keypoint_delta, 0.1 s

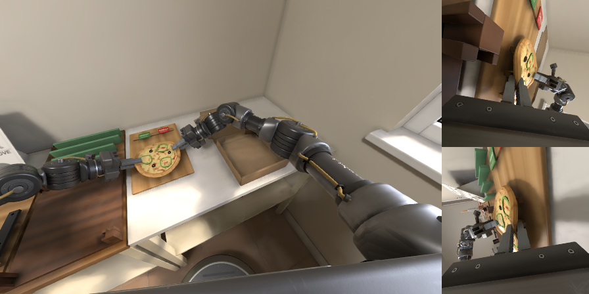R -196 472 438, -84 49 -22, 44 86 24, 10. L -333 472 362, 64 49 59, 44 -87 24, 6. Base. Head -5 47. Camera 524, 0 73 69, 100 0 0

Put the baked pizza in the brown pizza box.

R500500500502503501498495499 L499500500499504499503496502 B500500500 E500500
